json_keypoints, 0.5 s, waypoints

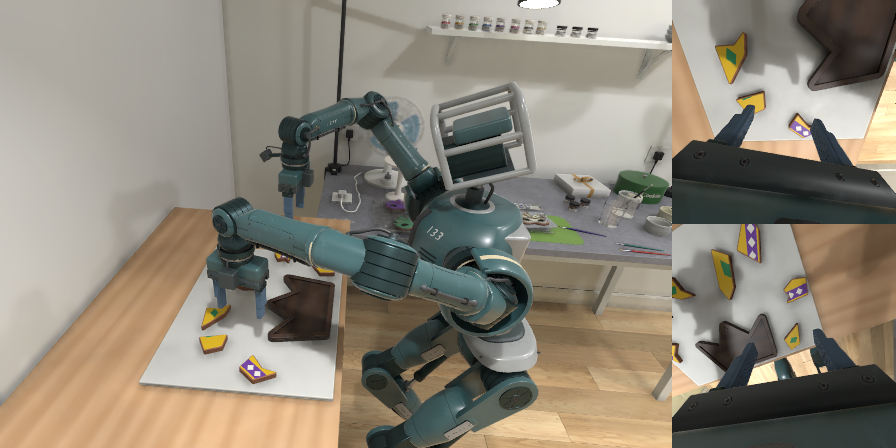R 448 -95 192, 0 0 -100, -25 -97 0, 78. L 536 198 117, -1 0 -100, -95 32 1, 78. Base. Camera 383 867 695, -4 -87 -49, -100 2 6
{"right": {"points": [448.3, -95.6, 311.6, 460.2, -47.8, 191.8, 435.7, -142.4, 191.5]}, "left": {"points": [537.1, 198.4, 237.1, 489.9, 213.8, 117.5, 582.5, 182.7, 116.8]}, "base": [0.0, 0.0, 0.000]}

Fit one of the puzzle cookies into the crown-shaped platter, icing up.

{"right": {"points": [545.0, -39.5, 215.7, 562.8, -1.4, 96.2, 528.8, -75.1, 95.2]}, "left": {"points": [597.1, 213.9, 175.4, 556.9, 206.2, 55.4, 636.7, 221.3, 55.3]}, "base": [-0.5, -0.1, 0.000]}
